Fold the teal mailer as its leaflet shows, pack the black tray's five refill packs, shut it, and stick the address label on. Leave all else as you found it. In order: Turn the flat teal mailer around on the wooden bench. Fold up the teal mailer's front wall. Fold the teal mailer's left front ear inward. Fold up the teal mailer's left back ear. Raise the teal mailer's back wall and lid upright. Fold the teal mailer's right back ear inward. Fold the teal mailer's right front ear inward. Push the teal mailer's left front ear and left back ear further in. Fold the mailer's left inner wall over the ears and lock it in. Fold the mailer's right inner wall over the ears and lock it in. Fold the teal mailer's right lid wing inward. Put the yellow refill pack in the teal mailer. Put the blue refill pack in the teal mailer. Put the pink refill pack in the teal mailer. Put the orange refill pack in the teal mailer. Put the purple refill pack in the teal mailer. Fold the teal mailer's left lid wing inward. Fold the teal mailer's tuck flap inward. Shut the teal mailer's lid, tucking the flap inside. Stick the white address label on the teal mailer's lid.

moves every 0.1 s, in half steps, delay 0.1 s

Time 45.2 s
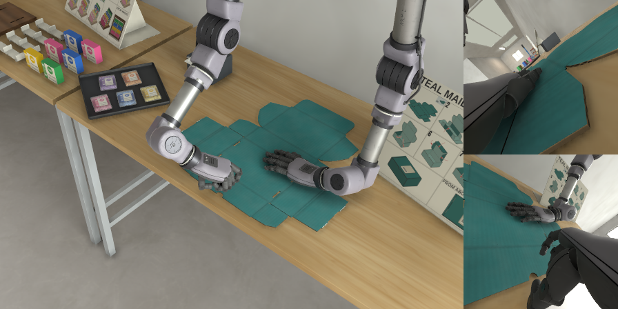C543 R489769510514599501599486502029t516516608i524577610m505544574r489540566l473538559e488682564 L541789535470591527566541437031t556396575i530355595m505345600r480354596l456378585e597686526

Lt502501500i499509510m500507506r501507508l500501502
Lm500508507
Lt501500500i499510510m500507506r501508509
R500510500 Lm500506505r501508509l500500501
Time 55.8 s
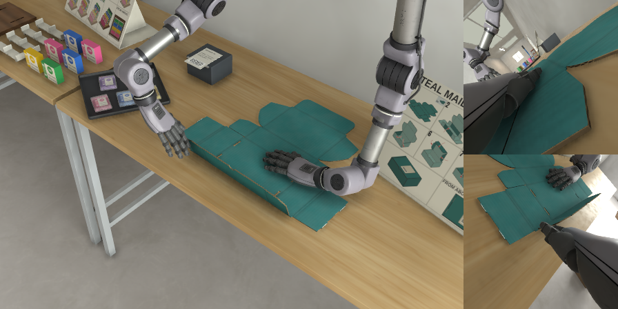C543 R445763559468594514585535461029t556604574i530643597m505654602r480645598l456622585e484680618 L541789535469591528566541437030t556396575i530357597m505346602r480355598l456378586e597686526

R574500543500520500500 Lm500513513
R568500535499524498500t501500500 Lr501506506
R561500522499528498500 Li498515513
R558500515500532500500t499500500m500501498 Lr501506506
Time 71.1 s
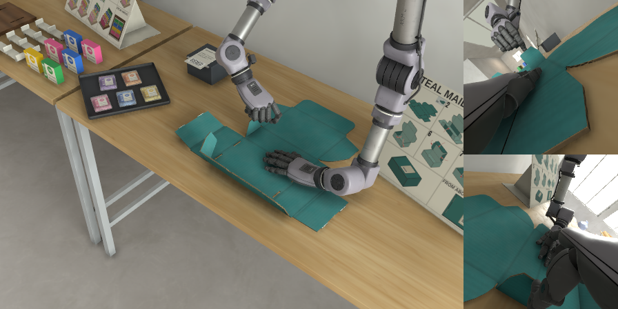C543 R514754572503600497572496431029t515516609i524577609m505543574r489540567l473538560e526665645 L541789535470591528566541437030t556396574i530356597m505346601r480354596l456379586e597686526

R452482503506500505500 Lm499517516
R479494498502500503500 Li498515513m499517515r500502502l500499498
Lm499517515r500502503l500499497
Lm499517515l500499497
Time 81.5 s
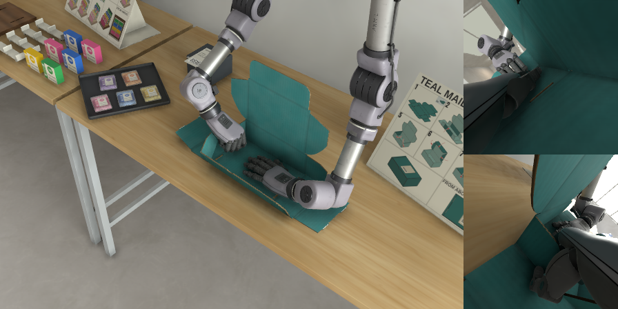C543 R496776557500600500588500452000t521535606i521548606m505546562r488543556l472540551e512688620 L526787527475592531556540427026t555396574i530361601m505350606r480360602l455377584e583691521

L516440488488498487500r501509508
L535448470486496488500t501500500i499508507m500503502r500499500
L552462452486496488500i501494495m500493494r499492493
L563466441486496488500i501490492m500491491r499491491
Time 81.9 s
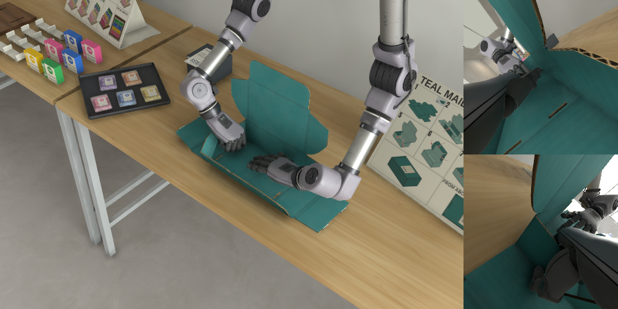C543 R496776557500600500588500452000t521535606i521548606m505546562r488543556l472540551e512688620 L534776520482596522560529425022t556396574i529367607m505353609r480360602l455377584e598688527

L569466435486496488500i501490491m500492492
L570466434486496488500i501493493m500496495
L569464439485494486500i501496495r500499499
L571462445483490483500m500499499
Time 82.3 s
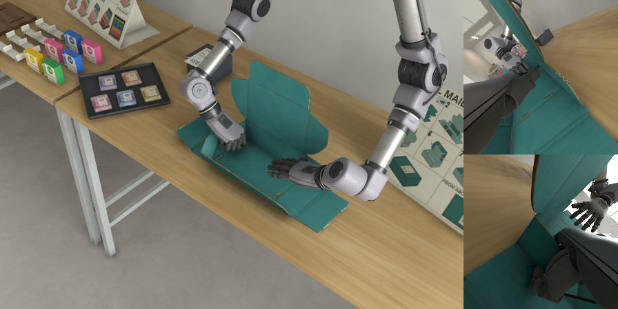C543 R496776557500600500588500452000t521535606i521548606m505546562r488543556l472540551e512688620 L550768505492599511566514426029t556396574i530358598m505347602r480355598l455377584e614682522

L570464456481488481500
L566466464479486478500
L562466472478484477500
L562466472478484477500
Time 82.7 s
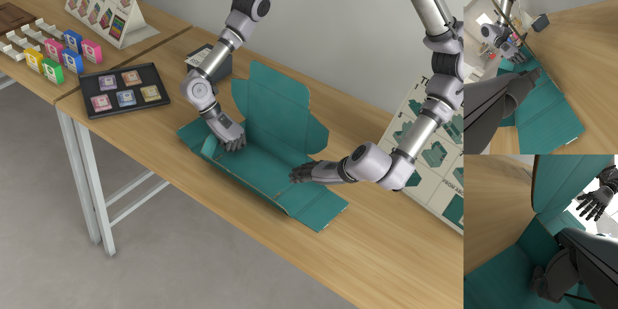C543 R496776557500600500588500452000t521535606i521548606m505546562r488543556l472540551e512688620 L563762498506600497573494432029t556396574i530357597m505346602r480355598l455377584e631671518

L563466474478484477500
L561468475479484478500
L565474490483482480500
L570490518487480485500
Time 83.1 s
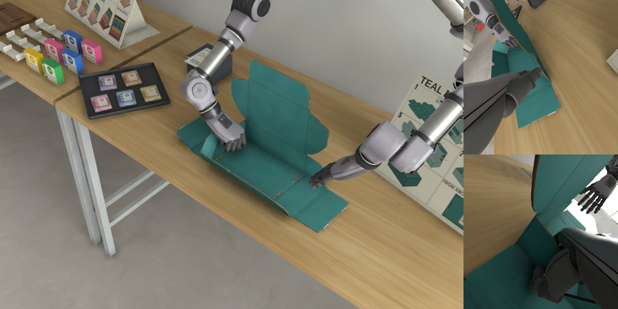C543 R496776557500600500588500452000t521535606i521548606m505546562r488543556l472540551e512688620 L579754494525595483579470447029t556396574i530357597m505346602r480355598l455377584e643657511

L573506546492480489500
L572516564496480495500
L560518565500482500500
L551518557500486500500
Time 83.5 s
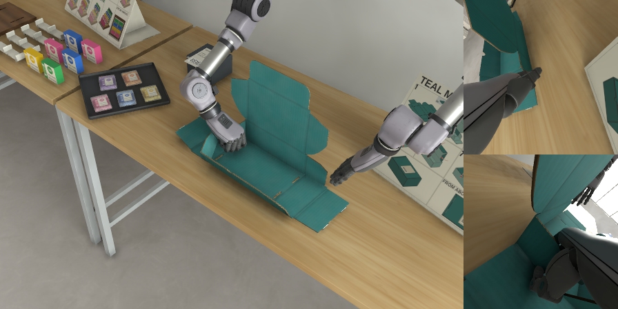C543 R496776557500600500588500452000t521535606i521548606m505546562r488543556l472540551e512688620 L592757506530594485584466458029t556396574i530357597m505346602r480355598l455377584e650647518

L533512535500490500500
L515506517
hold
hold
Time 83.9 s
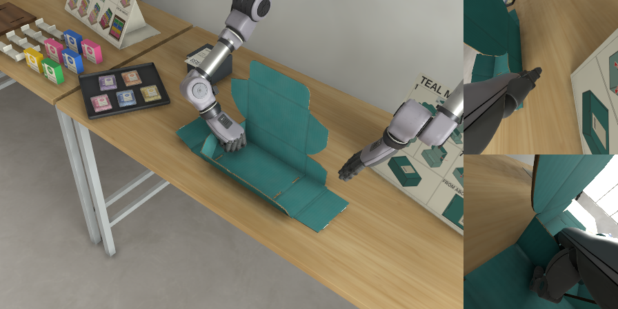C543 R496776557500600500588500452000t521535606i521548606m505546562r488543556l472540551e512688620 L596759511531594486586466462029t556396574i530357597m505346602r480355598l455377584e651646522

hold
hold
L478510521
L453522537
L429520518
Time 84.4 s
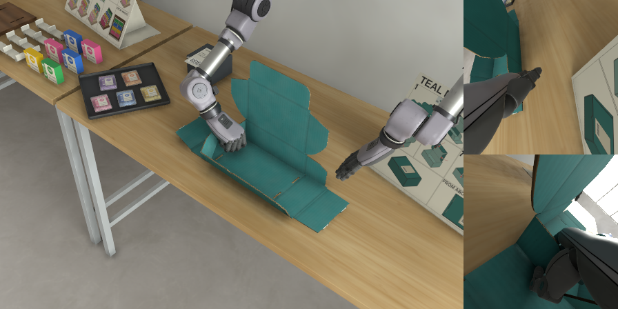C543 R496776557500600500588500452000t521535606i521548606m505545562r488543556l472540551e512688620 L590762516531594486586466462029t556396574i530357597m505346602r480355598l455377584e648650529

L420510482499504498500
L414504464500512500500
L413500462500522500500r500499499
L422500465500528500500
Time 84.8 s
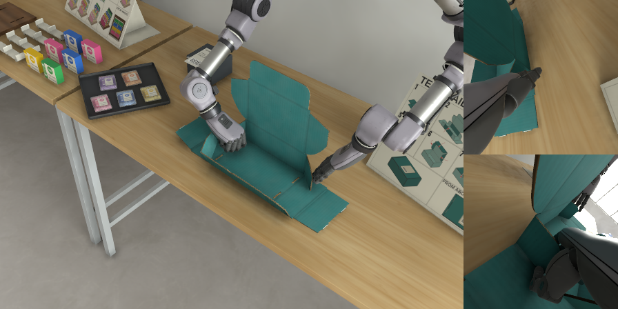C543 R496776557500600500588500452000t521535606i521547606m505545563r488543556l472540551e512688620 L574762509530594483582465454029t556396574i530357597m505346602r480356599l455377584e637664531

L433500470500532500500r500499498
L443500480500534500500
L442498485500534500500r500500499
L444500494500534500500m500498498r500500501
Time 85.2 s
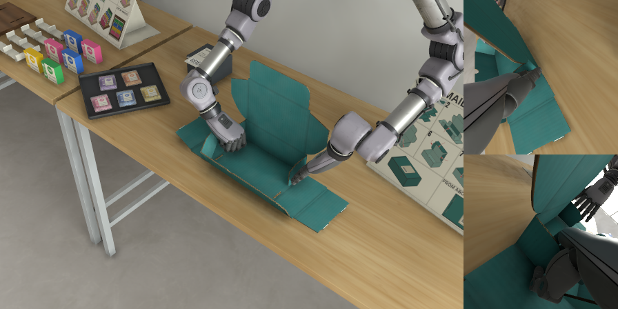C543 R496776557500600500588500452000t521535606i521547606m505545563r488543556l472540551e512688620 L560762504525594476568465435029t556396574i530357597m505348603r480355597l455377584e625675530

L447500499501534502500m500498497r500500501
L451500504503532500500
L455500506502532499500
L462500508500534500500i500498498m500500501
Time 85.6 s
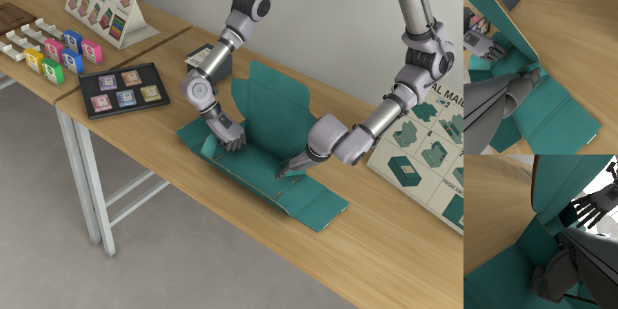C543 R496776557500600500588500452000t521535606i521547606m505545563r488543556l472540551e512688620 L547762504517594470546466418029t556396574i530359599m505346601r480355598l455377584e613682533

L472498508500532500500
L480486507500518500500i500497497m500501501
L487470502500504500500
L494442482500490500500
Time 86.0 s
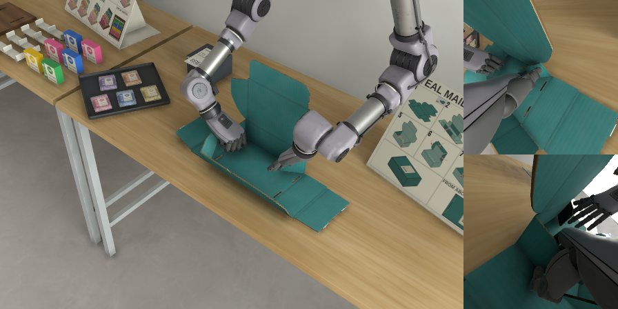C543 R496776557500600500588500452000t521535606i521547606m505545563r488543556l472540551e512688620 L543759505513594468536465413030t556396574i530357597m505347602r480355598l455377584e608684535

L501422457500480500500i500499498
L496428431500480500500
L489448414502488499500i500501500
L480474401i500501501
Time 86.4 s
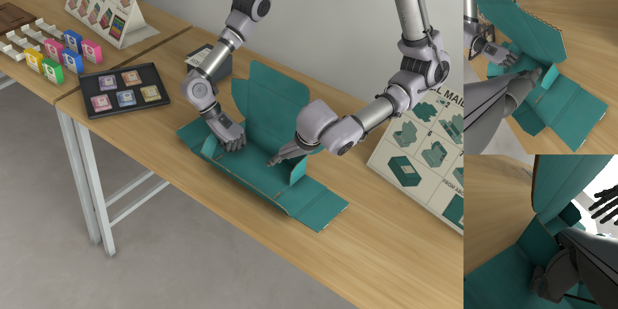C543 R496776557500600500588500452000t521535606i521547606m505545563r488543556l472540551e512688620 L542745492517594470546466418030t556396574i530356596m505347602r480355598l455377584e612683520

L476492396500502500500
L472502394498506501500i500500501
L470504395497508500500
L470510398499506498500
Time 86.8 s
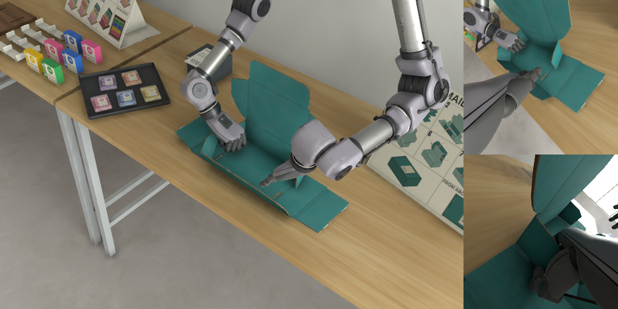C543 R496776557500600500588500452000t521535606i521547606m505545563r488543556l472540551e512688620 L536744469516594470543466417030t556396574i530356597m505347602r480355598l455377584e603684501

L477522411500506500500
L485552442
L497580482
L519574523
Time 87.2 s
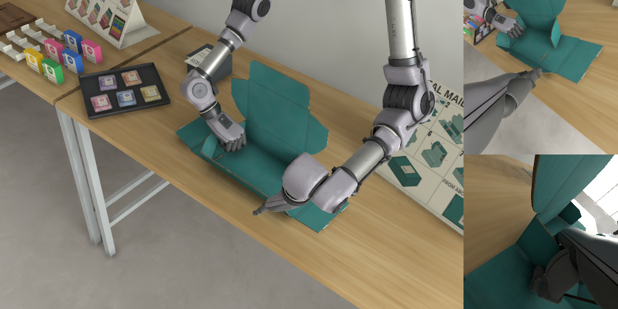C543 R496776557500600500588500452000t521535605i521548606m505545563r488543556l472540551e512688620 L532755456515594470541466415030t556396574i530357597m505347602r480355598l455377584e593685494

L538554549
L548528569
L551510579500496500500i500499499
L552502581500486500500
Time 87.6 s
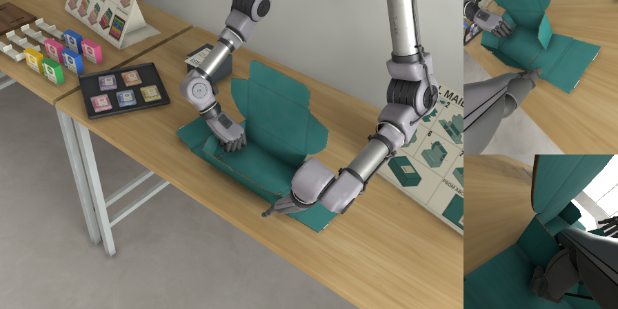C543 R496776557500600500588500452000t521535605i521547606m505545563r488543556l472540551e512688620 L543762472516594470544466417030t556396574i530357597m505347602r480355598l455377584e602685505

L549502581500478500500i500499498
L536500573500472500500i500500499
L519500563500468500500i500499498
L508500558500466500500i500500499
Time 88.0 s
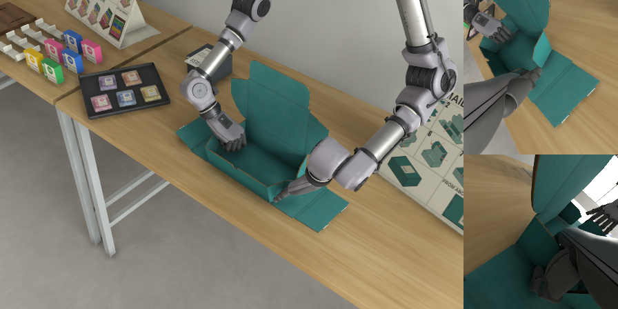C543 R496776557500600500588500452000t521535605i521547606m505545563r488543556l472540551e512688620 L549762486521594473559465427029t556396574i530356596m505348603r480355598l455377584e614682517

L505500558500466500500i500500501
L500500557501466502500
L496500555501466502500i500501501m500498498
L486500552500466500500i500500499
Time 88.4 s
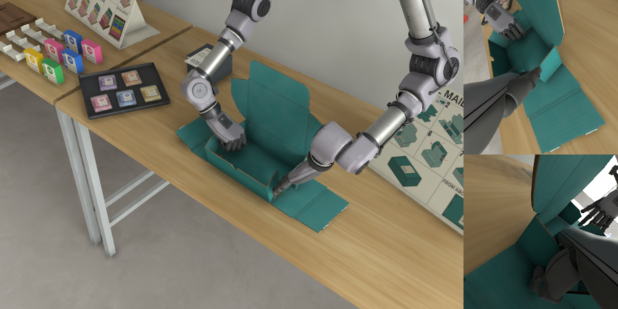C543 R496776557500600500588500452000t521535605i521547606m505545563r488543556l472540551e512688620 L549762498527594480576466445029t556396574i530357597m505347603r480356599l455377584e617680528

L477500549502468499500i500500499m500498498r500499499
L467500536500474500500i500499500
L465500520500482500500i500500501m500501500
L477500509m500501501r500498498
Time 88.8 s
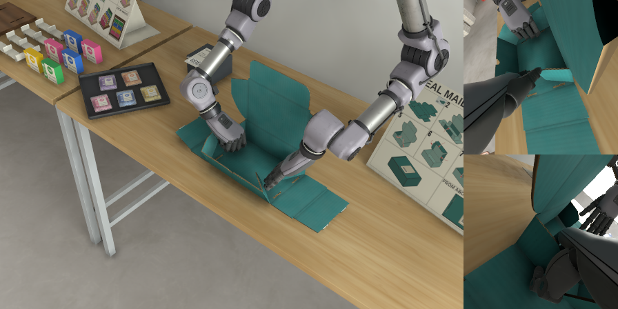C543 R496776557500600500588500452000t521535605i521548606m505545563r488543556l472540551e512688620 L543762507532594486586466462030t556396574i530356596m505347602r480356599l455377584e612681538

L492500503500498500500r500498497
Lr500500499
Lr500503502
Lr500498496
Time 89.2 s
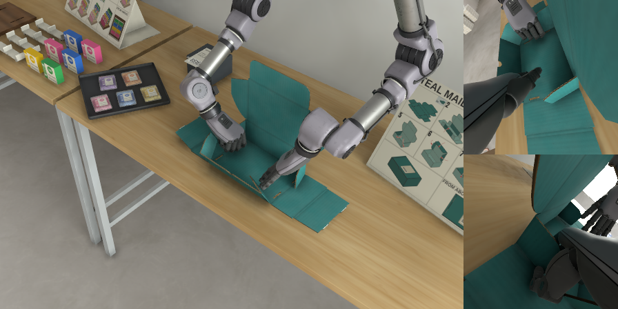C543 R496776557500600500588500452000t521535605i521547606m505545563r488543556l472540551e512688620 L542762507531594486586466462030t556396574i530356597m505346602r480358601l455377584e611681538

Lr500496494
Lr499495492
L500500497r499496492
hold
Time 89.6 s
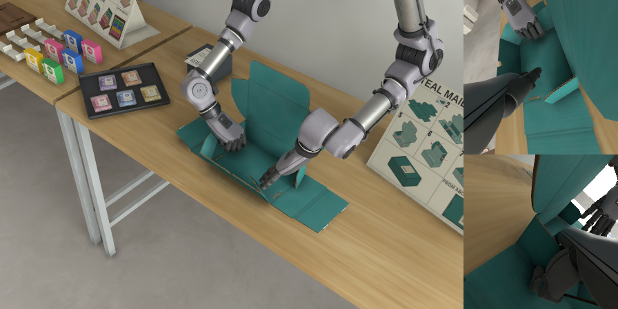C543 R496776557500600500588500452000t521535605i521547606m505545563r488543556l472540551e512688620 L542762507531594486586466462030t556396574i530356597m505346602r480356598l455377584e612681538

L502500499r500498494
Lr500499497
Lr500499498
Lr500499499
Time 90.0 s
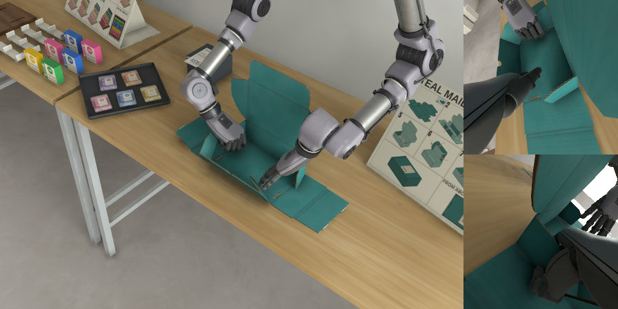C543 R496776557500600500588500452000t521535605i521547606m505545563r488543556l472540551e512688620 L543762507531594486586466462030t556396574i530356597m505346602r480355594l455377584e612681538

L507486500500504500500
L524460502500510500500r500499500
L531434495500516500500
L522416479501520502500r500500501
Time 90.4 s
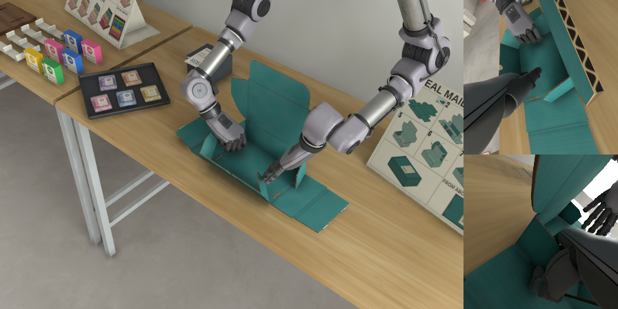C543 R496776557500600500588500452000t521535605i521547606m505545563r488543556l472540551e512688620 L546754507530594484583466456030t556396574i530356597m505346602r480354594l455377584e618678536

L511428475506522508500r500502504
L503468483513522515500
L496498491520518520500r500502503
L492516496522516523500r500500501
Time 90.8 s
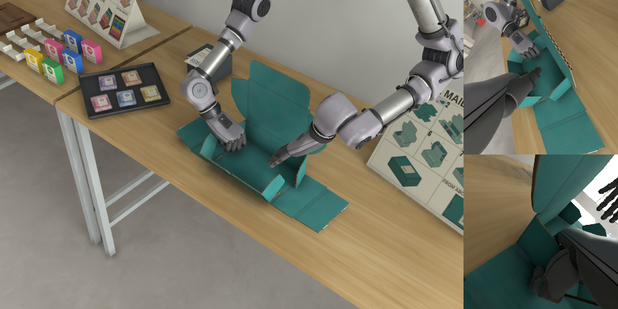C543 R496776557500600500588500452000t521535605i521548606m505545563r488543556l472540551e512688620 L546745503517598488578479441030t556396574i530356597m505346602r480356597l455377584e624676525

L492524499522514523500
L490526500522512523500
L490526500522512523500
L490526500522514523500
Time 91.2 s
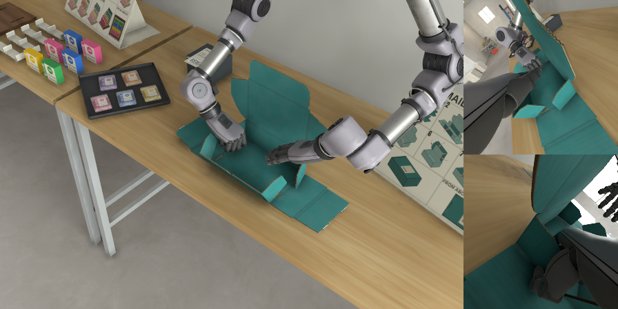C543 R496776557500600500588500452000t521535605i521547606m505545563r488543556l472540551e512688620 L544751504499600505573504432030t556396574i530356597m505346602r480355598l455377584e622677521

L490524500521514525500
L490526500521514525500
L490526500522514523500
L489526498522514523500
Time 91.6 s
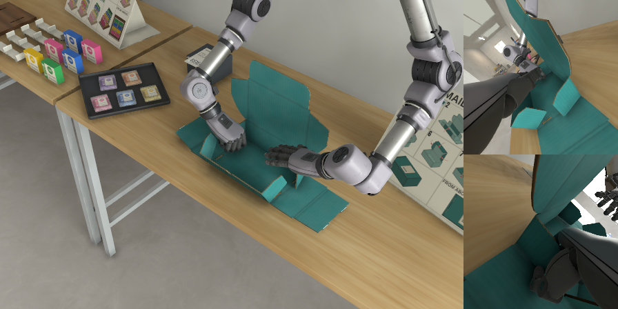C543 R496776557500600500588500452000t521535605i521547606m505545563r488543556l472540551e512688620 L540757505479595525560532427030t556396574i530356597m505346602r480355598l455377584e614682518

L489526498521512522500
L490528500521512522500
L490524500518512521500
L493520500515510517500
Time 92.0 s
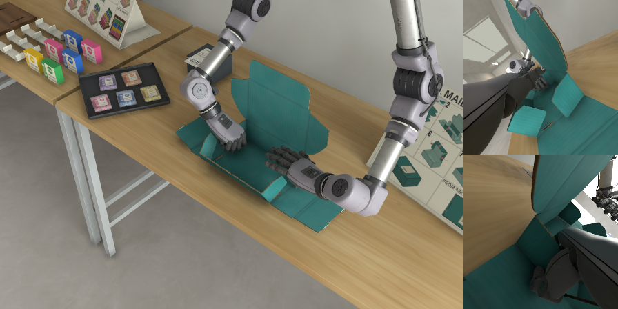C543 R496776557500600500588500452000t521535605i521548606m505545563r488543556l472540551e512688620 L537761505468586539548551428030t556396574i530356597m505346602r480355598l455377584e603686513

L496514501510506510500
hold
L500502500500502500500
L502500499
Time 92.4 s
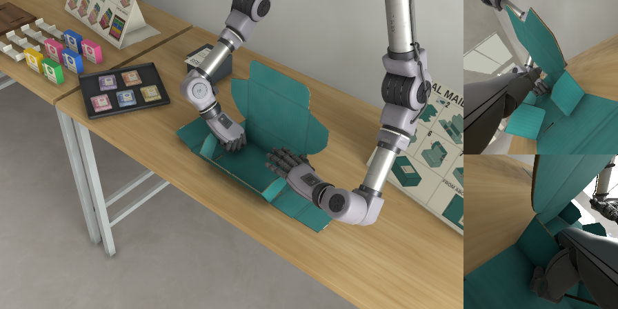C543 R496776557500600500588500452000t521535605i521547606m505545563r488543556l472540551e512688620 L536763506465583544543556429030t556396574i530356597m505346602r480355598l455377584e598687511

hold
hold
L497514492
L496528488502500499500
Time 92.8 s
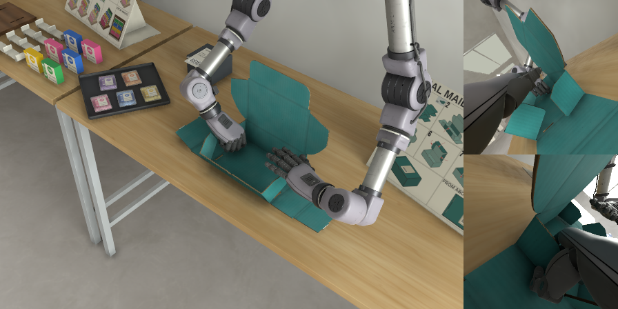C543 R496776557500600500588500452000t521535605i521547606m505545563r488543556l472540551e512688620 L536764505465583544543556429030t556396574i530356597m505346602r480355598l455377584e597688510

L503530500
L513528518
L514524522
L507520517
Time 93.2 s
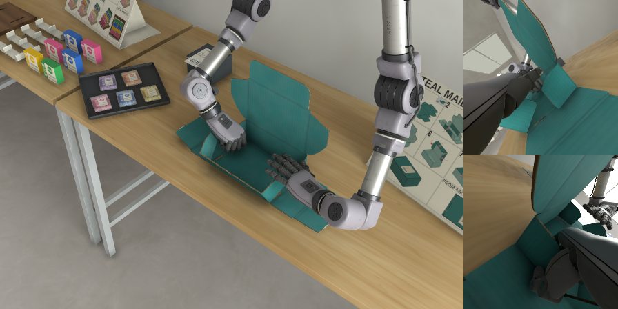C543 R496776557500600500588500452000t521535605i521547606m505545563r488543556l472540551e512688620 L538771508465582545543556429030t556396574i530356597m505346602r480355598l455377584e593688509

L505518516
L505516516
L505518516l500501501
L506520518
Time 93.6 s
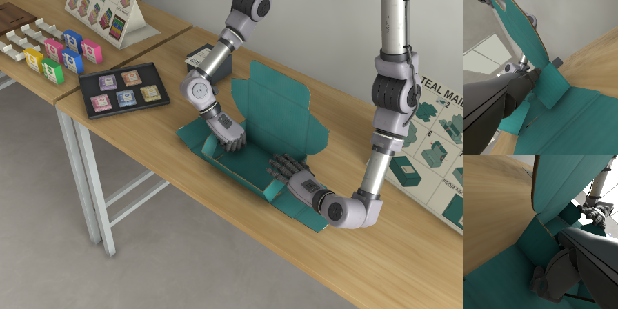C543 R496776557500600500588500452000t521535605i521547606m505545563r488543556l472540551e512688620 L538773510464582545542557430028t552395574i530356597m505346602r480355598l455375582e592689510

L505524521
L508528521l501503503
L507534520t512504501l501504504
L509540518i500503503l501504504
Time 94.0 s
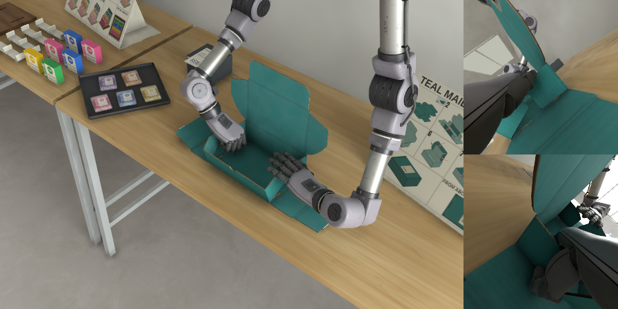C543 R496776557500600501588500452000t521535605i521547606m505545563r488543556l472540551e512688620 L538774514465580549543560432025t542392574i530357597m505346602r480355598l455377583e590689510

L508538514t518506501l501504505
Lt520507501i500502501
Lt522508501i500499499l501504506
Lt524509501i500497497
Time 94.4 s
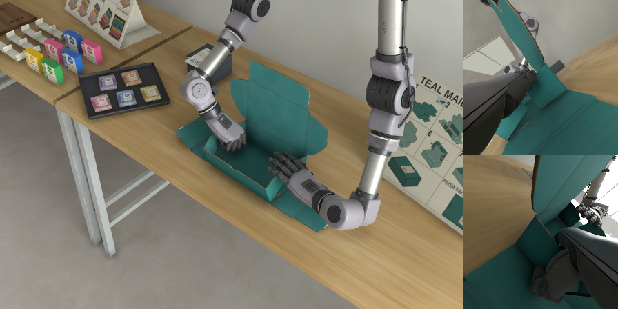C543 R496776557500600501588500452000t521535605i521547606m505545563r488543556l472540551e512688620 L539774514464579550542561433025t542392574i530358599m505346602r480355598l455376582e589689509

L507536510t526511501l501506507
Lt528512501l501505507
L507534510t525510502i500499499l501505506
L494502492t501500500i500503503l502509511
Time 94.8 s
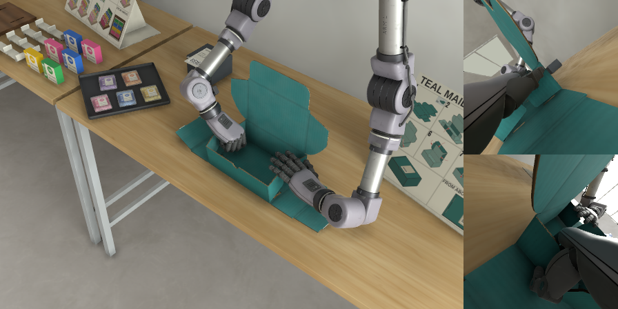C543 R496776557500600500588500452000t521535605i521548606m505545563r488543556l472540551e512688620 L539776516463581545541558429038t567402575i531352591m505346602r480355598l455375581e590689511

L493482480t494496499i499506507
L489468468t493496499i499505506l502507508
L488464459t492496500i500501501
L486476453500498497500l501503503
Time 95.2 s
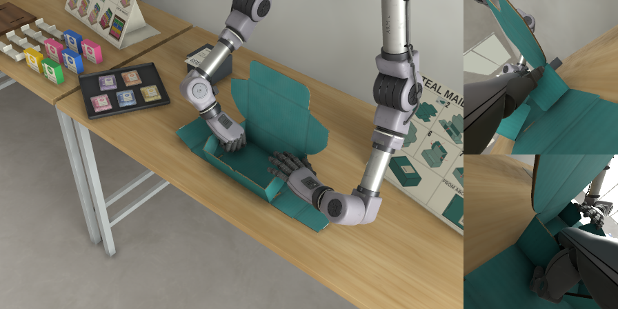C543 R496776557500600500588500452000t521535605i521547606m505545563r488543556l472540551e512688620 L537770508465583544543556429030t558397575i530358598m505346602r480355598l457383591e594689511

L488496459i500499499l499496496
L495510479l499495494
L504518499t501500500l499495495
L511518512
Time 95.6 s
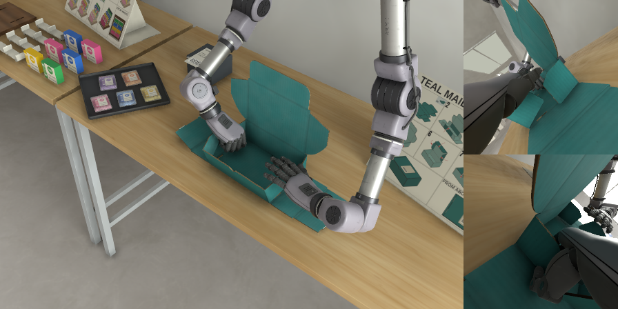C543 R496776557500600500588500452000t521535605i521548606m505545563r488543556l472540551e512688620 L536772505465583544543556429030t556396575i530357597m505346602r480355598l456379586e591688506

L513514515t499500500
L516514518t497499500l500500499
L517514517
L515516517t499499500l500499499
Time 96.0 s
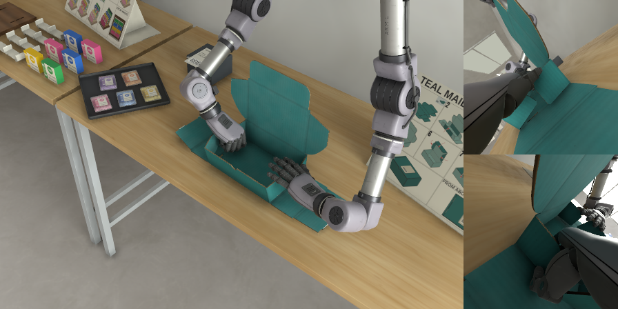C543 R496776557500600500588500452000t521535605i521547606m505545563r488543556l472540551e512688620 L540775509465583544543556429029t554396575i530357597m505346602r480355598l456377584e591688508

L513516518t501500500l500501501
L510516520
L507518520t501500500l501504504
L501518522t502501500
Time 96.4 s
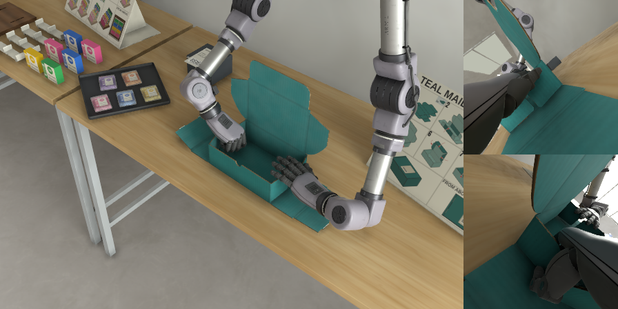C543 R496776557500600500588500452000t521535605i521547606m505545563r488543556l472540551e512688620 L540777512464582545542557430031t556396574i531355594m505346602r480355598l455377583e591689509

L499520526t499500500
L501520522l501504506
L505518516t498499500i499504506l501505506
Li499505507l501504506
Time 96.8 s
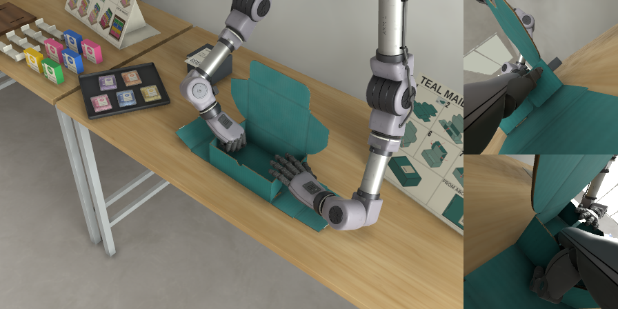C543 R496776557500600500588500452000t521535605i521547606m505545563r488543556l472540551e512688621 L539777513464581546542558431033t558397574i531352590m505346602r480355598l455377583e589689509

Lt497499500i499505506l501504505
Lt497499500i499506508l501504505
Lt496499500i499506508l501506507
L507520512t495498500
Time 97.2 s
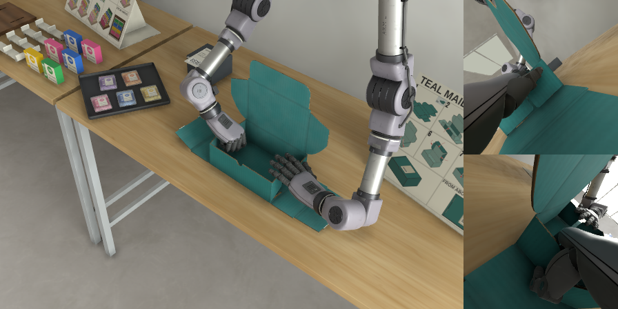C543 R496776557500600500588500452000t521535605i521547606m505545563r488543556l472540551e512688621 L539777513464581546542559431033t558397574i531352591m505346602r480355598l455376583e589689509

L505522511495498496500t496498500i499509510l501506507
Li499510512
L505522511494498495500t494498500i499510511
Lt493498500l502506508
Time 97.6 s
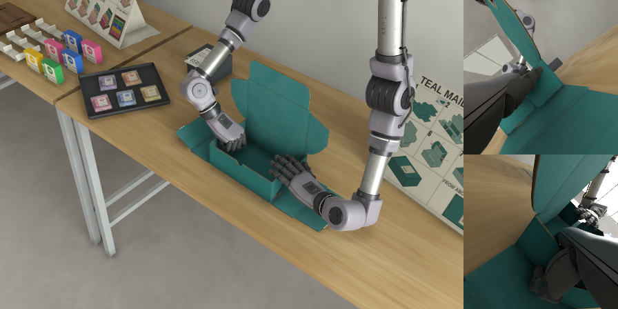C543 R496776557500600500588500452000t521535605i521547606m505545563r488543556l472540551e512688620 L539777513463581546542559431031t558397574i530355595m505346602r480355598l455376583e589689509

Lt494498500l502507508
R500516503t498508499i500494498 Lt493498500i499508509
R500504503t499503499i500498499 Lt494498500l502509510
R500492503t500499500i500501500 Ll502508509
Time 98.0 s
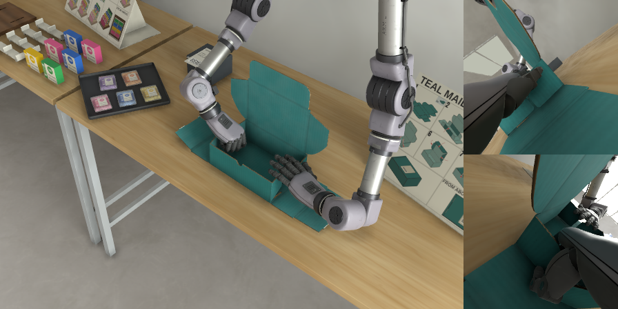C543 R496776557500600500588500452000t521535606i521548607m505545563r488543556l472540551e512688621 L539777513463581546542559431031t558397574i530357596m505346602r480355598l456377584e589689509

R500490503 Li499509510
R500490503t500500499i500500499 Lt493498501l502508509
R501490504t499500499i500500499
R501486504t499497501i500503500m500501500 Lt492497500i499508509l502508509
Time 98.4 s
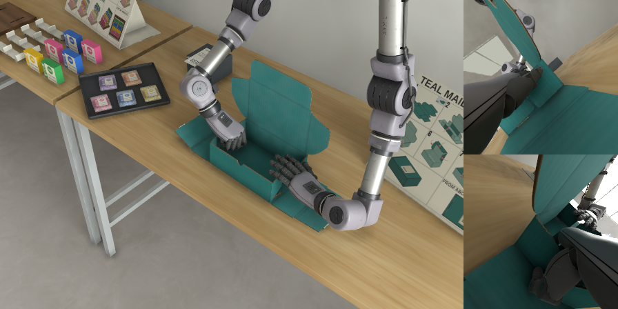C543 R496774557500600500588500452000t521532606i521549607m505545563r488543556l472540551e512688622 L540776513463581546542559431031t558398575i530357597m505346602r480355598l456377585e589689509

R499462506t498493502i501510501m500500502r500499503l500499502
R494436509t496489501i502516502m500498505r500499505l500499504
R491416514t495490501i501515502m500500506r500499505l501498505 Lt491497500
R489410518500502497500m500500506r500499505l500499505 Lt491497500
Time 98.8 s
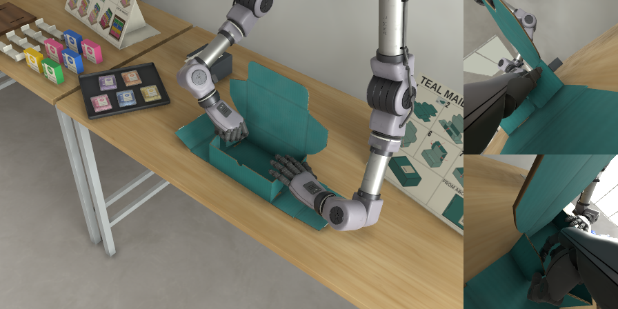C543 R495761557500600499588500452018t517521608i523564608m505544568r488542560l473538555e514686627 L539776513463581546541559431030t557397574i530357598m505346602r480355598l456378585e589689509

R470420534499504496500t498499500i500504501m500500505r500499505l500499504 Lt490497501
R450434554498506494500t499502500i500502501m500499504r500499504 Li499507507
R435456567496506491500t500503500
R429470572496508491500t500503500 Lt490496500l502508508
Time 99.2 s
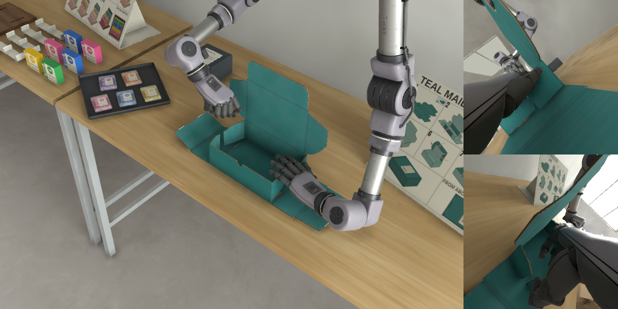C543 R486747566504600497586495449020t515521608i523569610m505544573r489540566l473537559e503682641 L540776513463581546541559431029t556397575i530359599m505346602r480355598l456377585e589689509

R426478574496510491500m500500501
R429480572496508491500 L503526515t492497499l502508508
R439482562497506492500 Lt491497500
R454488549496506495500 Lt492497500i499505506
